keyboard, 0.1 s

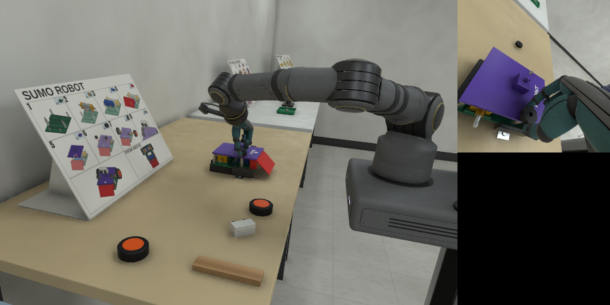R 52 300 911, 0 100 0, 64 0 77, 12, tips 4 23 103, 15 58 107, 6 38 52. Base. Camera 378, 2 32 95, 100 -5 0

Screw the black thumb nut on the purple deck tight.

> z3 thumb 0 -2 0 index 0 2 0
